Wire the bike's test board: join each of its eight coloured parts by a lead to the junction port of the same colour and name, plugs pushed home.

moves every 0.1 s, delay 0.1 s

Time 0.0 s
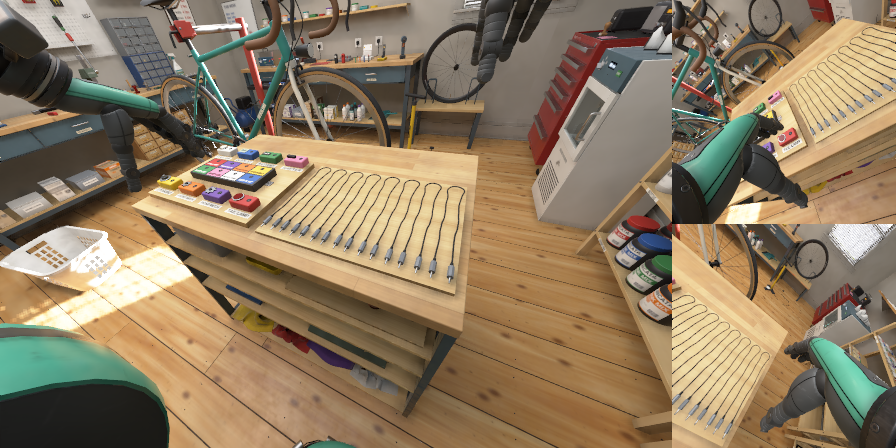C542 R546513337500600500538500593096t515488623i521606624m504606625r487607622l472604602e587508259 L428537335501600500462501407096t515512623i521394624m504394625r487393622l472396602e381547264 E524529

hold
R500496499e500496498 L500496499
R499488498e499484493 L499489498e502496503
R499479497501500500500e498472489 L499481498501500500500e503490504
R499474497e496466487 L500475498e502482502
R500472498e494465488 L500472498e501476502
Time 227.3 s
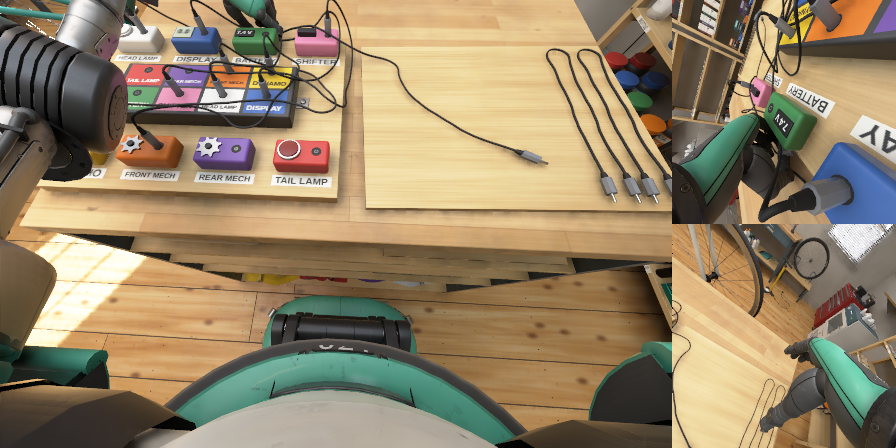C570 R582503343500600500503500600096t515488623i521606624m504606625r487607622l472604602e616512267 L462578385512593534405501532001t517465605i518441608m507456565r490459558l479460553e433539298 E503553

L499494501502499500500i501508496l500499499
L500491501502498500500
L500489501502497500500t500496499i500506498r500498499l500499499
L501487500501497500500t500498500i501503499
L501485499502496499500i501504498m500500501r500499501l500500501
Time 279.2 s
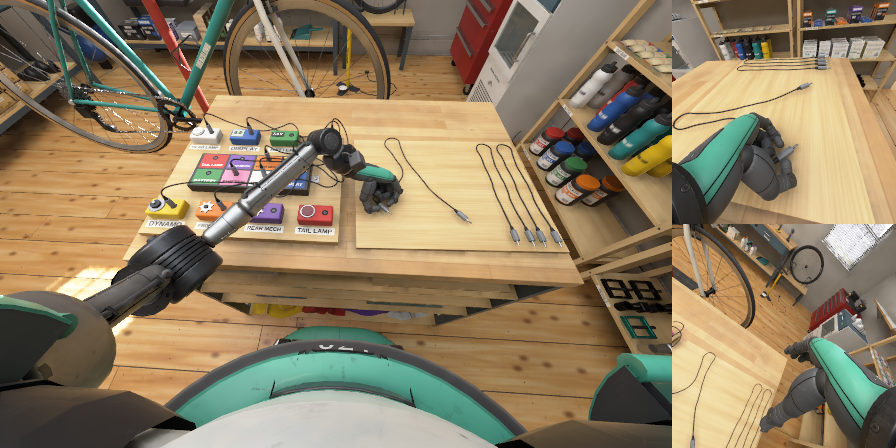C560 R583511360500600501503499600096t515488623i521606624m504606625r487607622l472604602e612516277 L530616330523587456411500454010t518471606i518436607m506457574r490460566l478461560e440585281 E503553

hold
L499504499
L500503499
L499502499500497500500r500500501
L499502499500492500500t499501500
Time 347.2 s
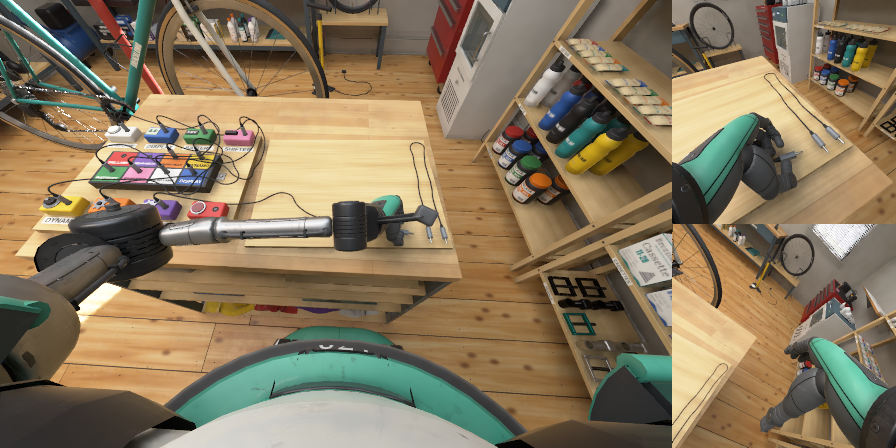C560 R583511360500600500503500600096t515488623i521606624m504606625r487607622l472604602e612516277 L538613314549587492484500401010t517471606i518436608m506457574r490460566l479461560e425575286 E503553

L500507500
L500506500
L501504500e500499501
L500502500
hold
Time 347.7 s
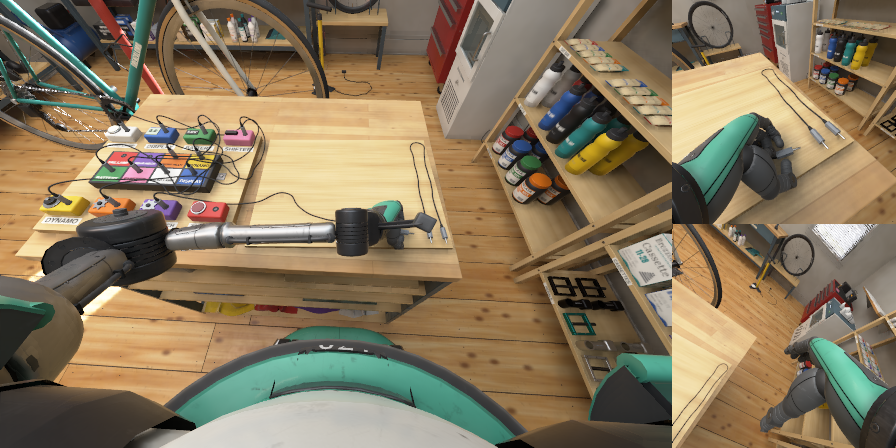C560 R583511360500600501503499600096t515488623i521606624m504606625r487607622l472604602e612516277 L539616314549587492484500401010t517471606i518436608m506457574r490460566l479461560e426576285 E503553

hold
hold
Lt500496500i501505500
hold
hold
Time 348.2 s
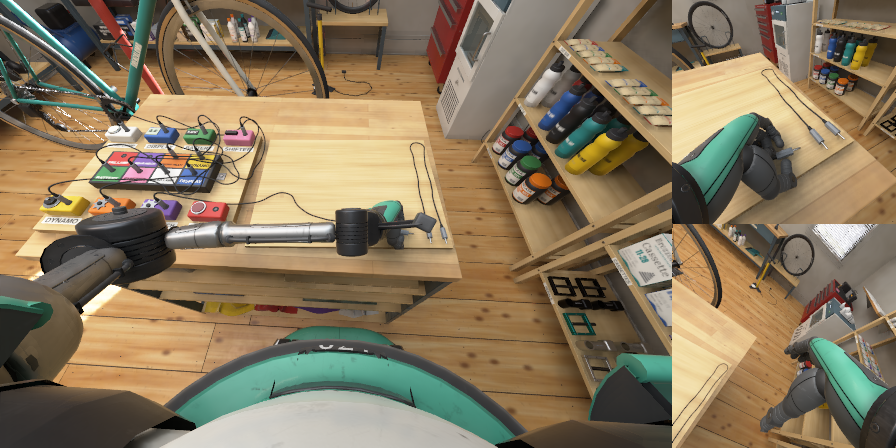C560 R583511360500600501503499600096t515488623i521606624m504606625r487607622l472604602e612516277 L539616314549587492484500401009t518470606i518437608m506457574r490460566l479461560e426576286 E503553

L500501500t499497500i500505500
hold
Li500505500
Lt500501500i500501500
Lt500498498i500503498m500500498r500500498l500500498
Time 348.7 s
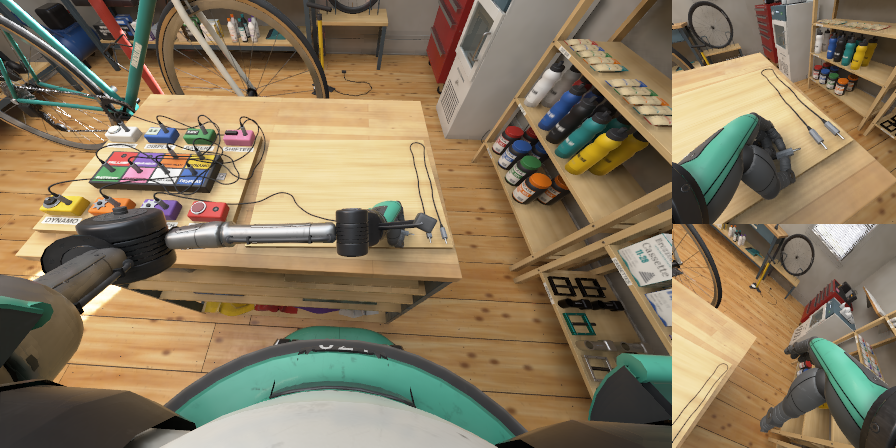C560 R583511360500600501503499600096t515488623i521606624m504606625r487607622l472604602e612516277 L539616314549587492484500401002t518466606i518443608m506457574r490460566l479461560e426576286 E503553

Lt501496498i501504497m500500497r500500497
Lm500500497r500500497l501500497
Lt500496499i501505498m500500497r500500497
Lm500500497r500500497l501499497
Lm500500497r500500497
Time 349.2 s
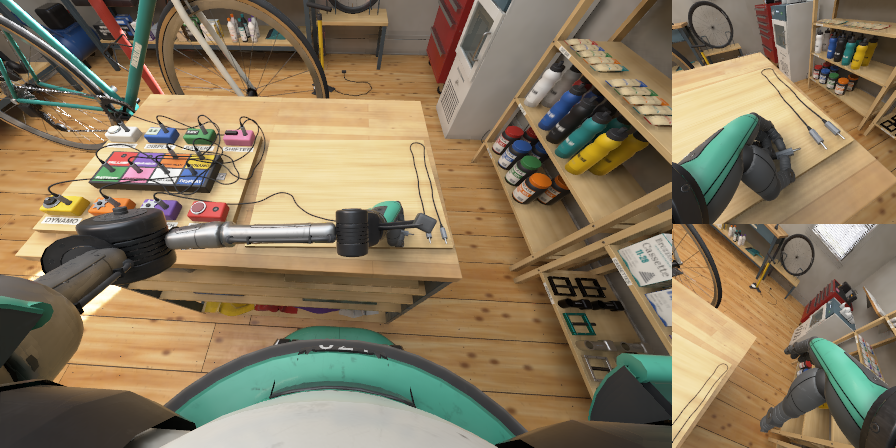C560 R583511360500600501503499600096t515488623i521606624m504606625r487607622l472604602e612516277 L539616314549587492484500401000t518466605i519444607m506457571r490460562l479461557e426576285 E503553

Lm500500497r500500497l500500498
Lt500496498m500500497r500499497l500500498
hold
Lm500500497r500499498l500499498
hold
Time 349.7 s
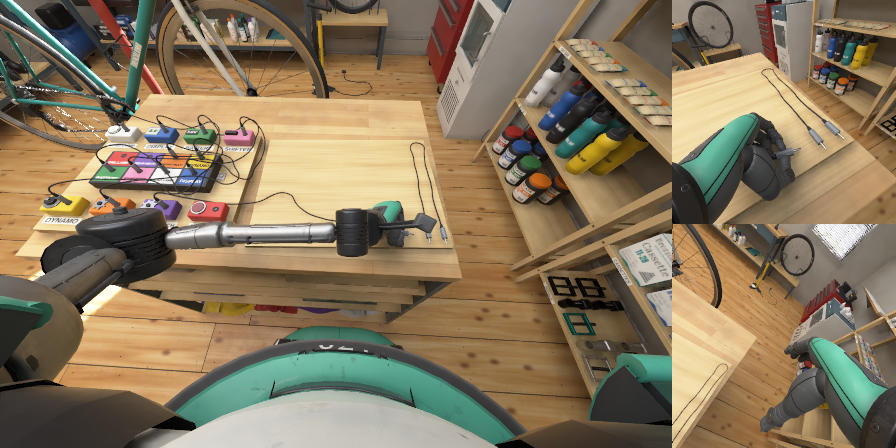C560 R583511360500600501503499600096t515488623i521606624m504606625r487607622l472604602e612516277 L539616314549587492484500401000t518465606i519444607m506456566r490459558l479460553e426576285 E503553

hold
Lm500499498r499499499l500499499
Lt500494497i501507497m500499499
L500498500t501490495i502511494m500499500r499499500l500499500
L500495500t501488494i502512493r500499500
L500486500t501489495i502511494m500499500
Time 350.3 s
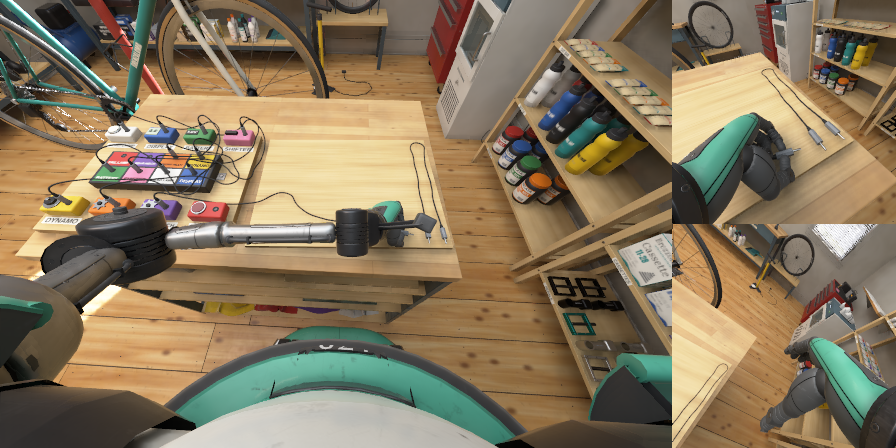C560 R583511360500600501503499600096t515488623i521606624m504606625r487607622l472604602e612516277 L539616314549587492484500401000t518465606i519444607m506456563r490458556l478459551e426576285 E503553

L499478501t500493497i500508496r500499499l500500499
L495473503501500501500t501494497i498506497m500500499
L488473506501501502500e491484509
L475479513502502504500
L463485520504503506500t501493497i501507497
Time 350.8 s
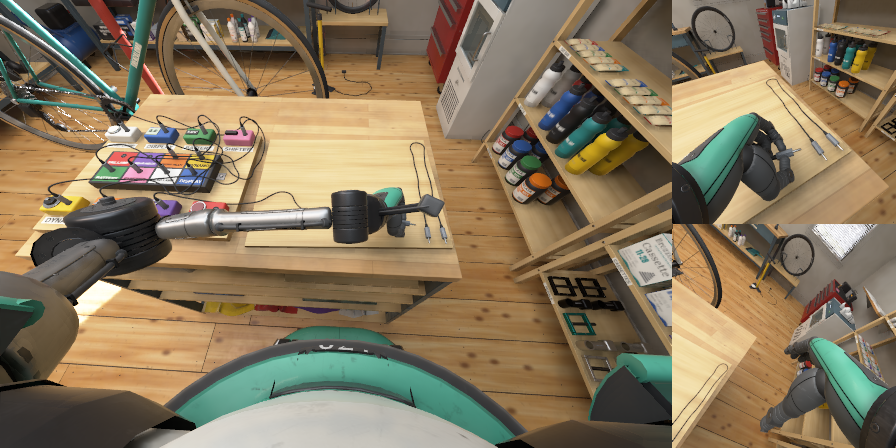C560 R583511360500600501503499600096t515488623i521606624m504606625r487607622l472604602e612516277 L537605315548587493483501401001t517465606i519444608m506455563r490457556l478458551e424571288 E503553

L457488524505504508500t501494497i501506497
L454489524505505508500
L454489525505505508500e465473491
L454490525504505508500e468473490
L454490525504504508500e471476487
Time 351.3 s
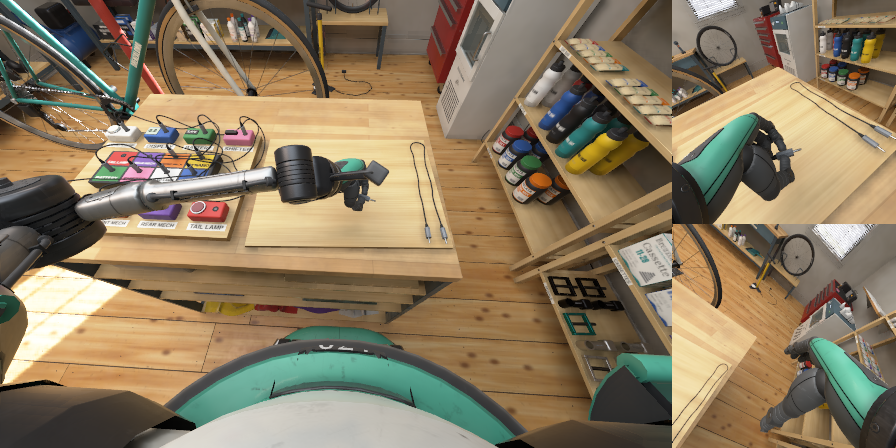C560 R583511360500600501503499600096t515488623i521606624m504606625r487607622l472604602e612516277 L513598327535593497476506403001t518466606i519444608m506455563r490457556l478458551e406559285 E503553

L454491525505504508500e474479485
L454490525505504508500e476479484
L454490524505504508500
L454490525505504508500
L454490525505504508500
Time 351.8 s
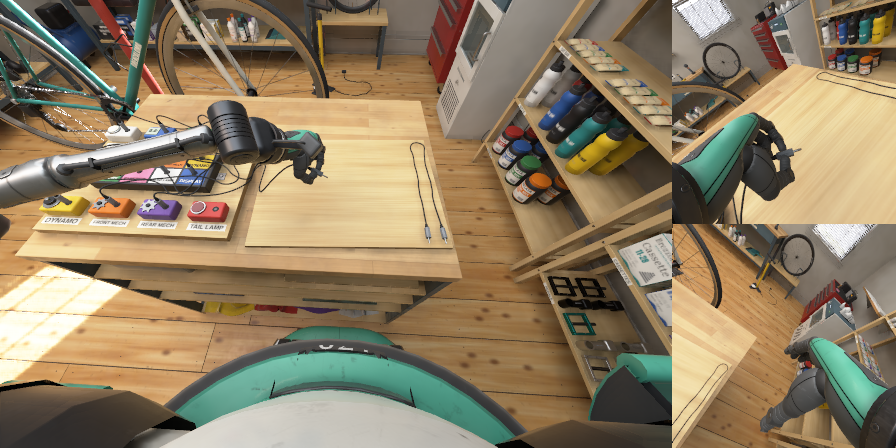C560 R583511360500600501503499600096t515488623i521606624m504606625r487607622l472604602e612516277 L490593339522597502468510406001t518466606i519444608m506455563r490457556l478458551e392547277 E503553

L454490525505505508500
L454491524505505508500t501493497i501507496
L454490525505504508500
L454490525505504508500t501492496i501508495
L454490524505504508500t502490495i502509495
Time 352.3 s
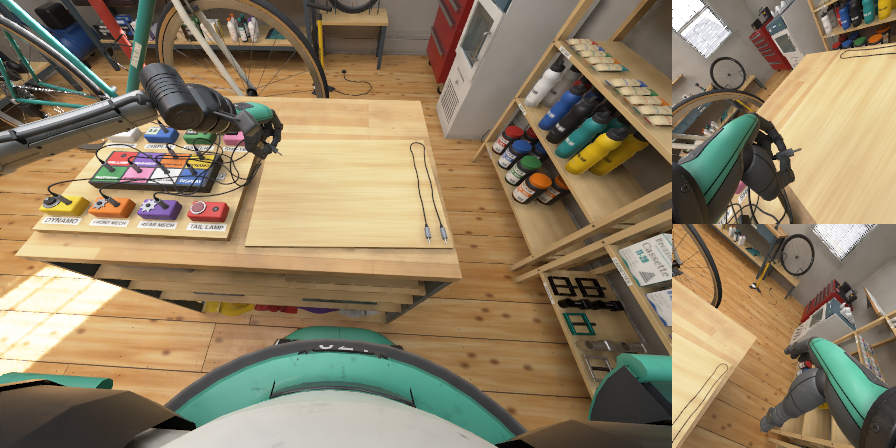C560 R583511360500600501503499600096t515488623i521606624m504606625r487607622l472604602e612516277 L461588354507599511457513410001t518466606i519444608m506455563r490457556l478458551e385541269 E503553

L454490524506504508500t502489494i502510494
L454491525506504509500t502487493i502512493e496492494
L453491525505504509500t502486493i502513492e497492496
L454490524505504508500
L454491523505505508500
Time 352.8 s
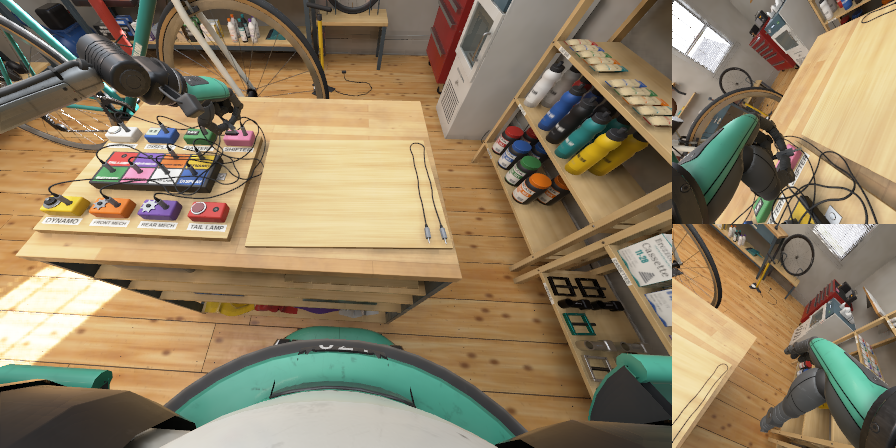C559 R583511360500600501503499600096t515488623i521606624m504606625r487607622l472604602e612516277 L435582367493598520449514415000t518465606i520444608m506455562r490457556l478458551e383537265 E503553

L452493519505505508500
L450495514505504508500
L448498508505504509500
L447499504506504508500t501489494i502511493
L447500502506504508500t501487493i502512492
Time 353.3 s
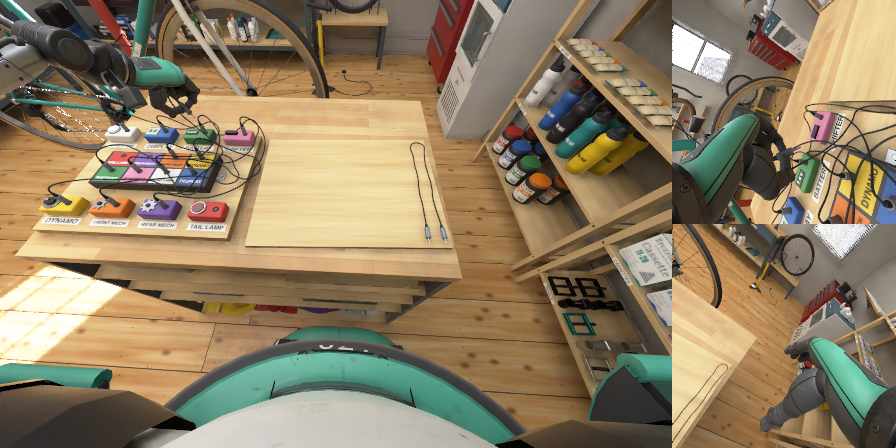C560 R583511360500600501503499600096t515488623i521606624m504606625r487607622l472604602e612516277 L408579376481593530440512421000t518465606i519445608m506455562r490457556l478458551e381536262 E503553

L448503500505505508500t501489494i501511493
L452508493505505509500t502493496i498508495
L458515485505504508500t502494497i498507497
L465522476505504508500t502494497i500506497
L472527472504504507500i500506497
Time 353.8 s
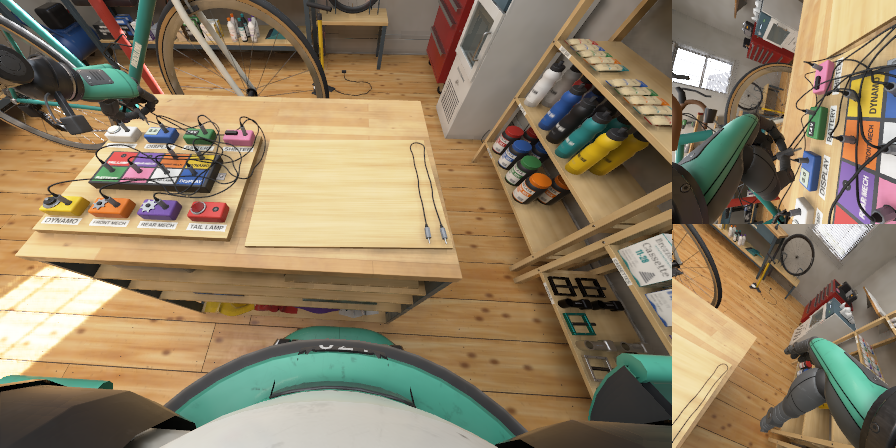C560 R583511360500600500503500600096t515488623i521606624m504606625r487607622l472604602e612516277 L381582373470586541432510428001t518465606i520445608m506455562r490457556l478458551e378536254 E503553

L481527479503503505500
L490523488
L496517495
L499510499t500493497
L501505500
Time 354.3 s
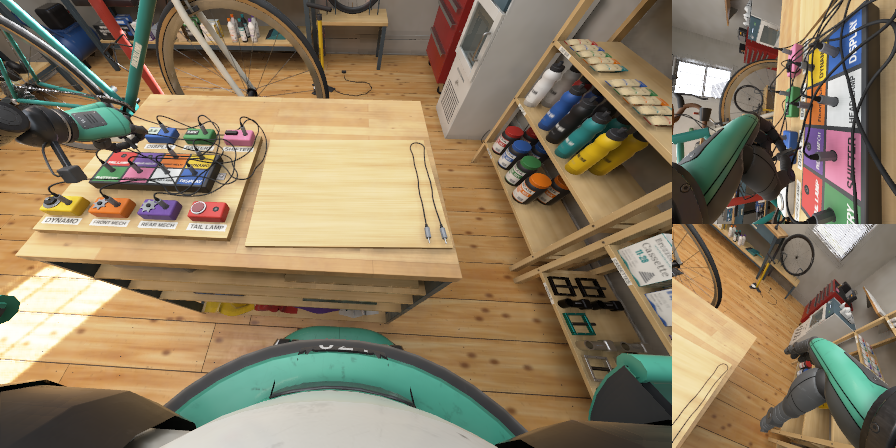C560 R583511360500600501503499600096t515488623i521606624m504606625r487607622l472604602e612516277 L372595364465582546428508431001t519465606i519444608m506455562r490457556l478458551e376535247 E503553

hold
L500499500
hold
hold
L500500500
L501503502501500501500
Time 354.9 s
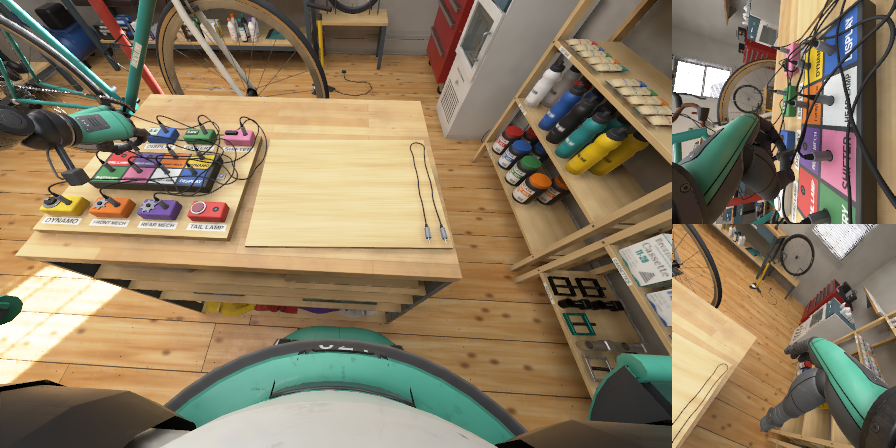C560 R583511360500600501503499600096t515488623i521606624m504606625r487607622l472604602e612516277 L372596364465582546428508431001t518465606i519444608m506455562r490457556l478458551e376535247 E503553

L501507505
L501508507501501501500t500494498
L500508508
L499507507
L499506505
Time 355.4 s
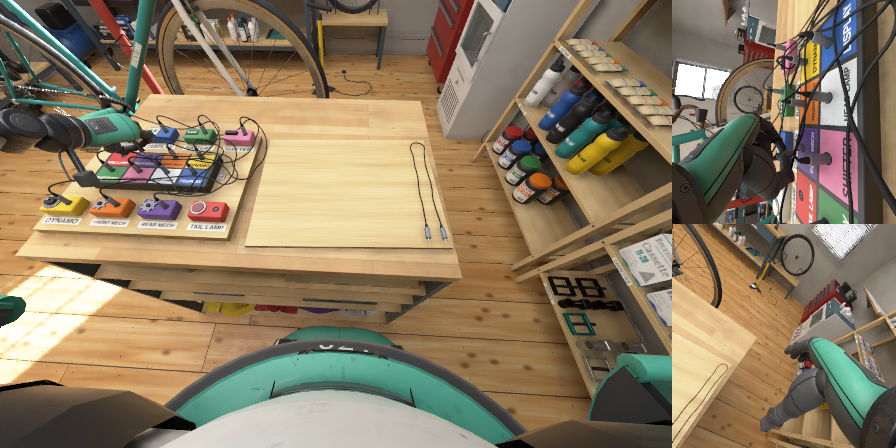C560 R583511360500600501503499600096t515488623i521606624m504606625r487607622l472604602e612516277 L372599367464581547427508432001t517466606i519445608m506455562r490457556l478458551e377538250 E503553

L500503502
L502501498
L503499496
L504498495
L505498495499500499500
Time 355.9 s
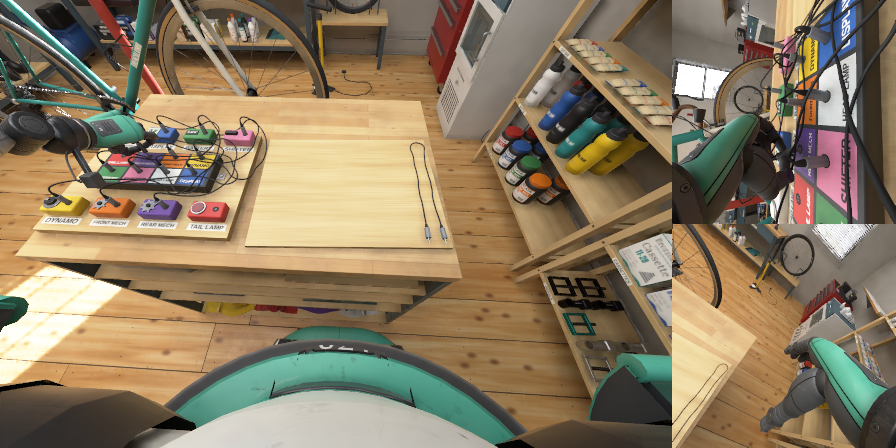C560 R583511360500600501503499600096t515488623i521606624m504606625r487607622l472604602e612516277 L372601368464581547427508432001t517466606i519444608m506455562r490457556l478458551e377538251 E503553

L505499494
L504501495i501506497
L504502496
L502502498
Lt502492496i502508495
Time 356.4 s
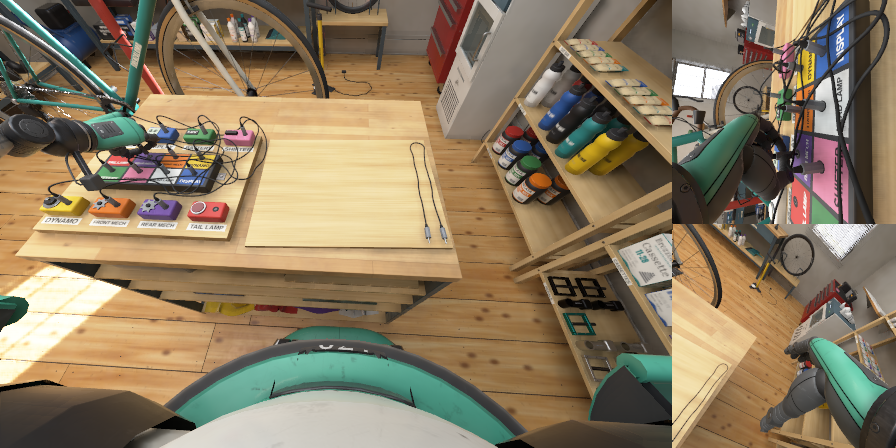C560 R583511360500600501503500600096t515488623i521606624m504606625r487607622l472604602e612516277 L375601366465581547428508432001t517466607i518444609m506455562r490457556l478458551e377537249 E503553

L500501500499500500500t502491496i502509495
Lt502490495i502510494
Lt502489494i502511493
Lt502488494i502512493
Lt502486492i502514491
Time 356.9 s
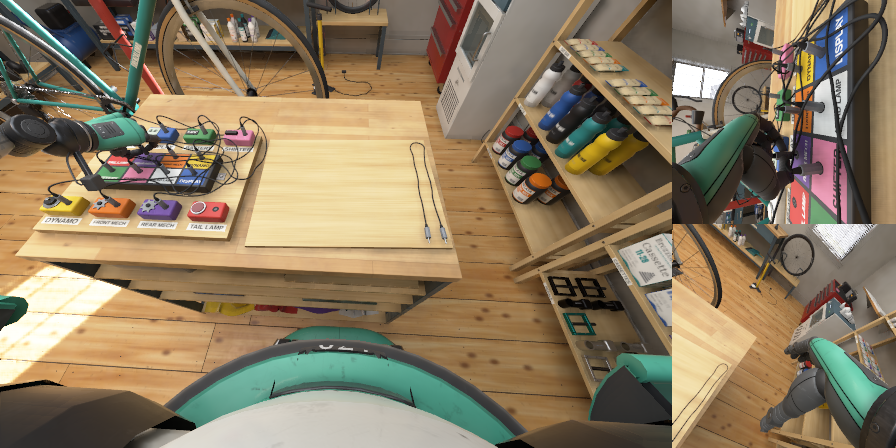C560 R583511360500600501503500600096t515488623i521606624m504606625r487607622l472604602e612516277 L375601366465582546428508431001t517466607i520444609m506455562r490457556l478458551e377537249 E503553

L500501499t503480488i502519486
Li504520485
L499500499t504479487
hold
L499501499
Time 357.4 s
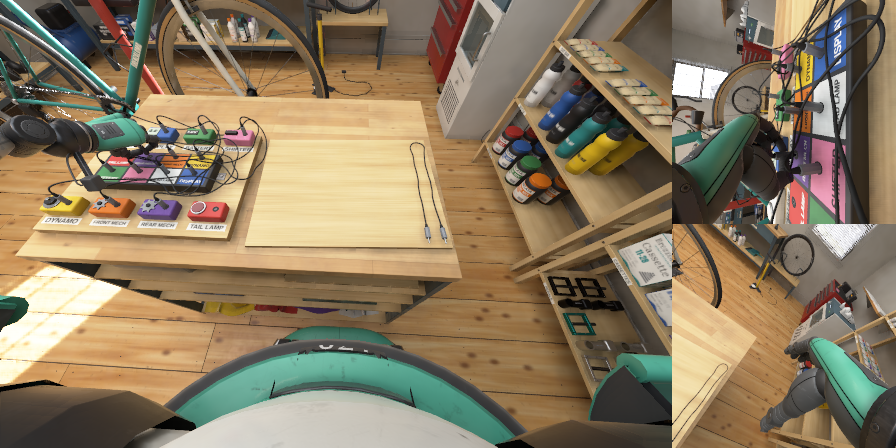C560 R583511360500600501503499600096t515488623i521606624m504606625r487607622l472604602e612516277 L375601365465582546428508431001t516465606i519444609m506455562r490457556l478458551e377537249 E503553

hold
L499502498
hold
hold
hold
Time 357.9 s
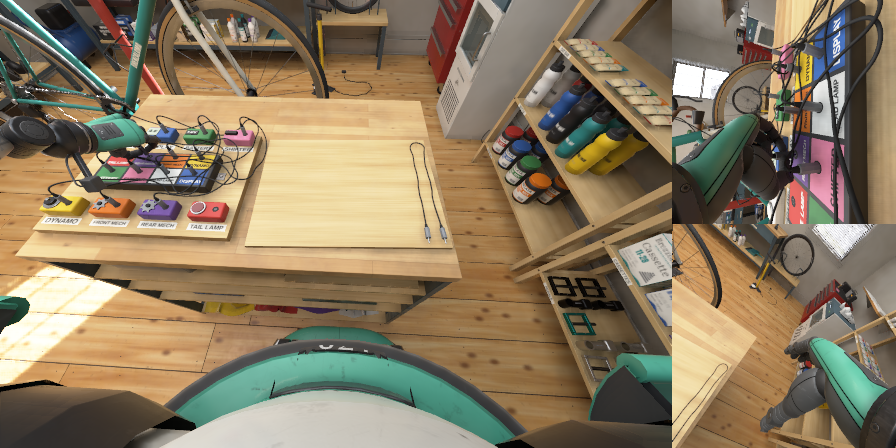C560 R583511360500600501503499600096t515488623i521606624m504606625r487607622l472604602e612516277 L375601365465582546428508431001t516465607i519444609m506455562r490457556l478458551e377537248 E503553

L499503499t505475483i506524481
Lt505474481i506525479
L499504499
L499505499
L499506499
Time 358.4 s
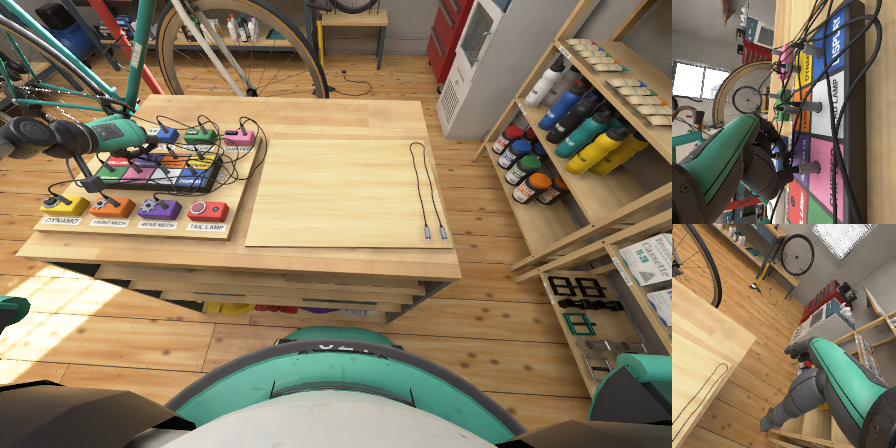C560 R583511360500600501503499600096t515488623i521606624m504606625r487607622l472604602e612516277 L374601365465582546428508431001t516465607i518443609m506455562r490457556l478458551e377537248 E503553

L499505499
hold
hold
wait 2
L500505499
L500506499
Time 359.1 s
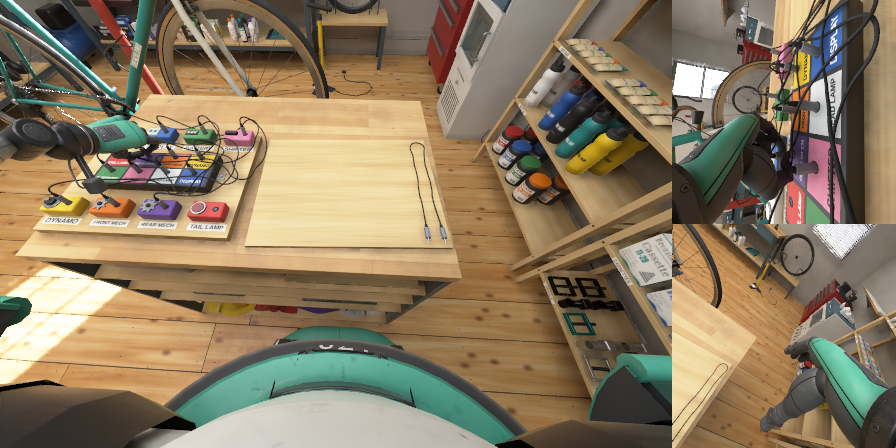C560 R583511360500600501503499600096t515488623i521606624m504606625r487607622l472604602e612516277 L374602365465581546428508431000t516465607i518443609m506455562r490457556l478458551e377537249 E503553

L500508499
L499509499
L499509498
L500510498
L500511498
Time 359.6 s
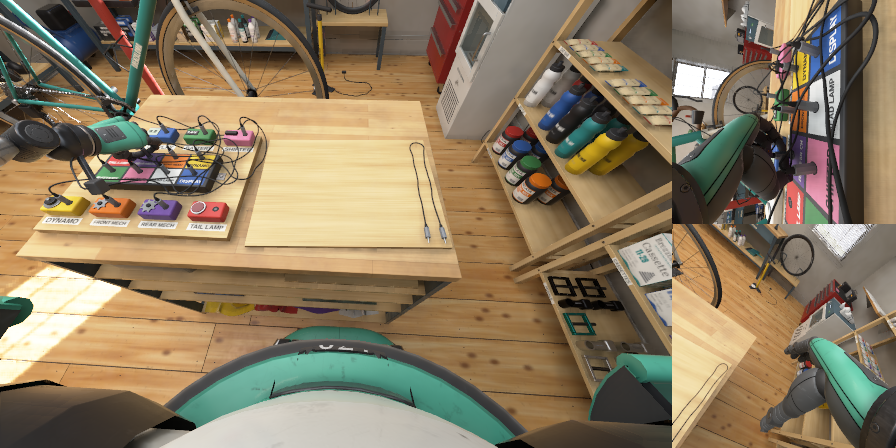C559 R583511360500600501503499600096t515488623i521606624m504606625r487607622l472604602e611516278 L374602365465581547428508431000t516464606i518443609m506455562r490457556l478458551e376538249 E503553

L500511498
L500509499t506474482i507527478
hold
hold
hold
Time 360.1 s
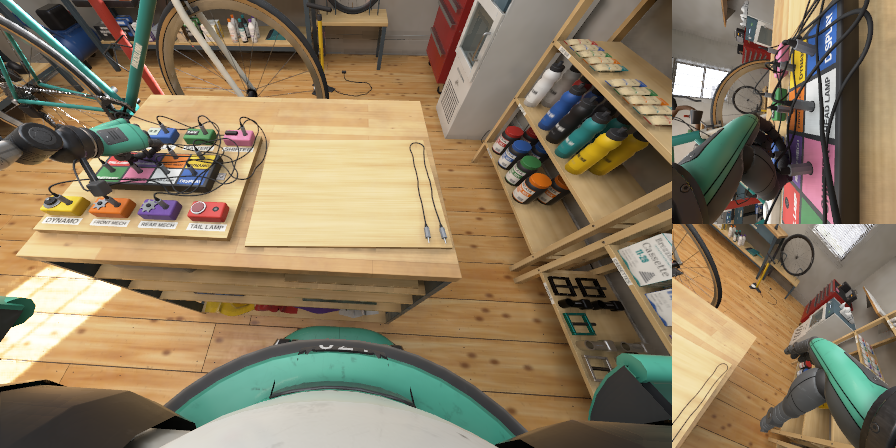C559 R583511360500600501503499600096t515488623i521606624m504606625r487607622l472604602e611516278 L374604365465581547428508431000t515464606i518443610m506455562r490457556l478458551e377538250 E503553

L500506499
L500504500t505481488i505520484m500500502r500501502l501501501
L500502500t503494496i502505494m500501507r500502506l501502505
L500500500t502505500i500494498m500500507r500501506l501502508
L501493499t502507501i499492498m500501510r500501508
L501486499t501508501i498492499m500500509r500501506
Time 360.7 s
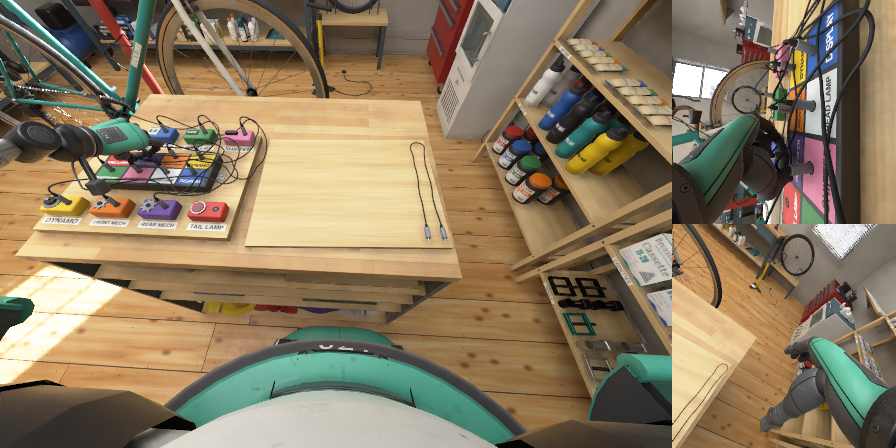C560 R583511360500600501503499600096t515488623i521606624m504606625r487607622l472604602e612516277 L375604365465582546428508431001t517465606i519442608m506456566r490459560l478460555e377538249 E503553

L501483499t500504501i499496500m500500506r500501505l500500502
L501484499t500501500m500500502r500500502
L501490499i500501500
Lm500500499r500500499
hold
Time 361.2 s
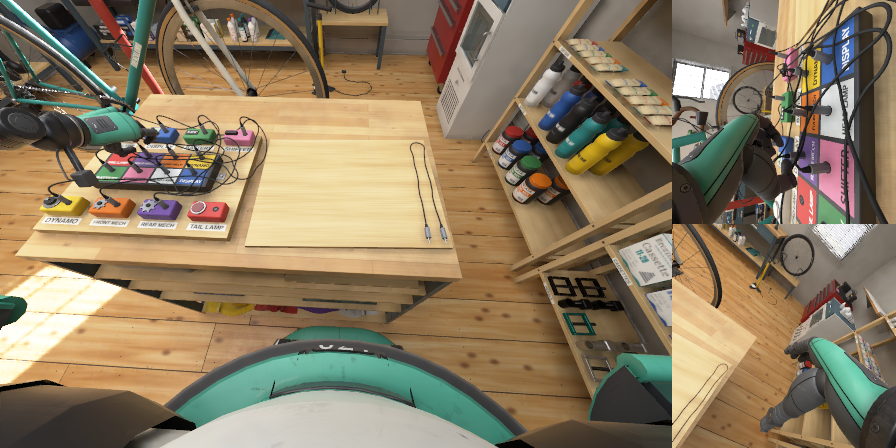C560 R583511360500600501503499600096t515488623i521606624m504606625r487607622l472604602e612516277 L375597364465582546428508431011t518471607i517435608m506456575r490460567l478461560e376535247 E503553

hold
hold
hold
hold
L501494499
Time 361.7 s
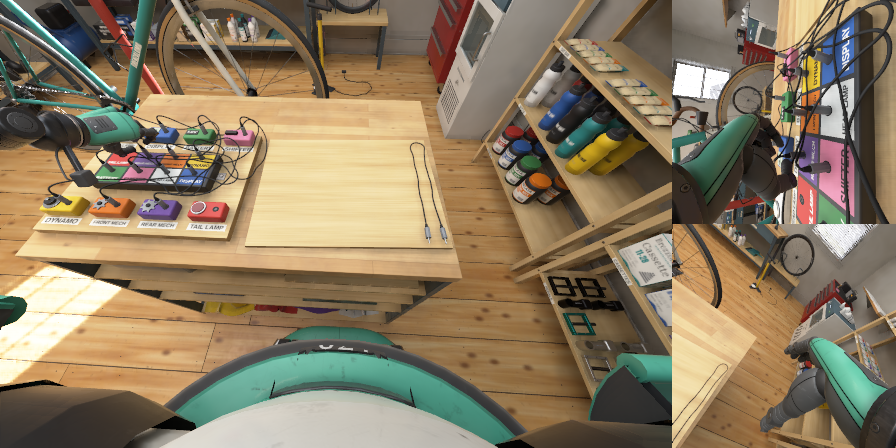C560 R583511360500600501503499600096t515488623i521606624m504606625r487607622l472604602e612516277 L375597364465582546428507431011t518471607i518435607m506456574r490460566l478461560e376535247 E503553

L503488496
L506478493
L512472491499500499500
L523475489498500498500
L534484488496501497500
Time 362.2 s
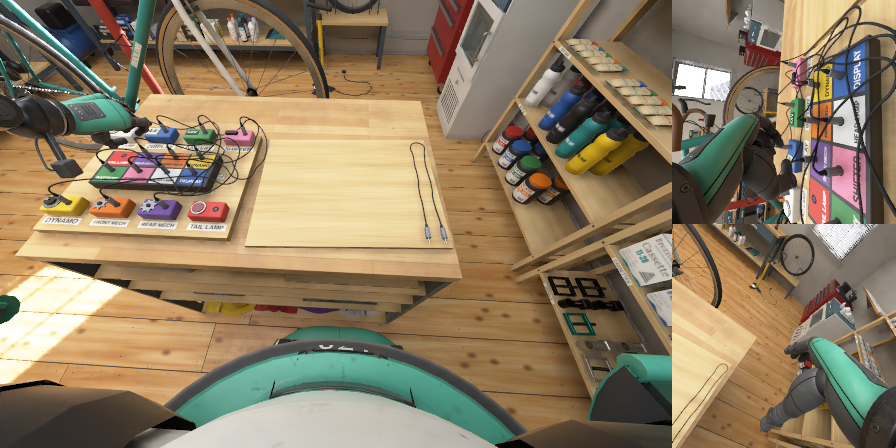C560 R583511360500600501503499600096t515488623i521606624m504606625r487607622l472604602e612516277 L379587361466582545428507431011t518471607i518435607m506456574r490460566l478461560e376532243 E503553

L544492488494502496500
L550497488492503496500
L552498488492503495500
L552498488492503495500
L553499487492503495500
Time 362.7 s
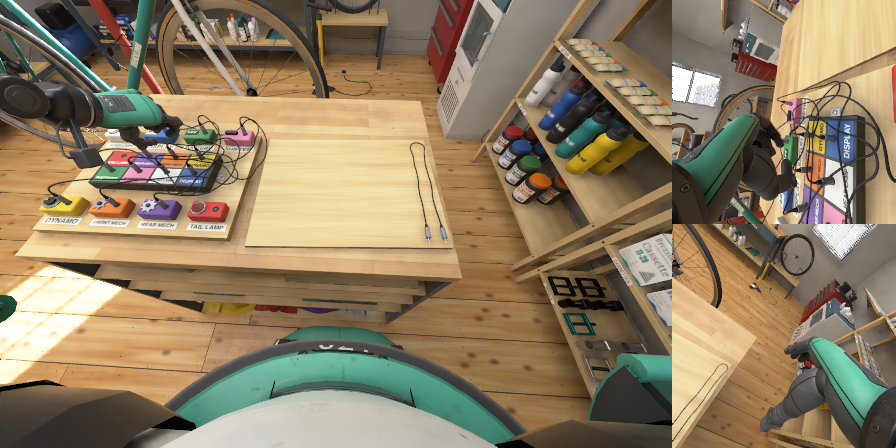C560 R583511360500600500503500600096t515488623i521606624m504606625r487607622l472604602e612516277 L405584354474590536425505434011t518471607i518435607m506456574r490460566l478461560e375531242 E503553

L553499487493502495500
L553499488493502495500e503504517
L552498488492503496500
L552498488492503496500
L552500487492503495500
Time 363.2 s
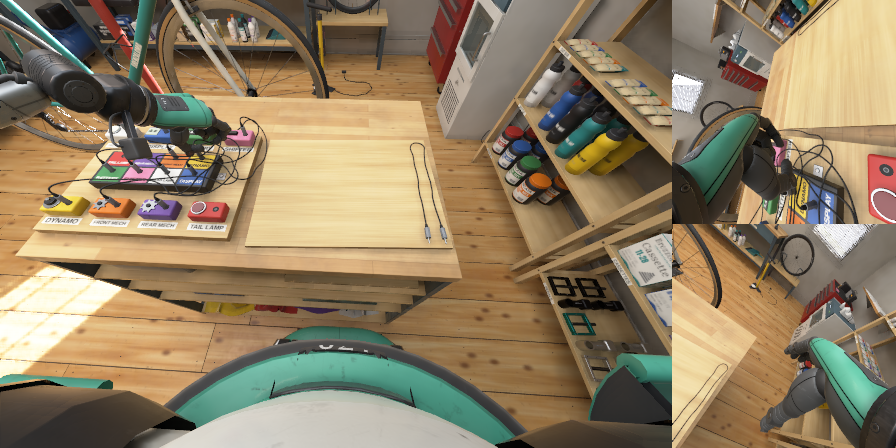C560 R583511360500600501503499600096t515488623i521606624m504606625r487607622l472604602e612516277 L434584348483596524422502437011t518471607i518435607m506456574r490460566l478461560e377534251 E503553

L552499488492503495500
L552498488493503495500
L552498488493502495500e514507528
L552499487493502496500e517506530
L552499487492503496500e520507531
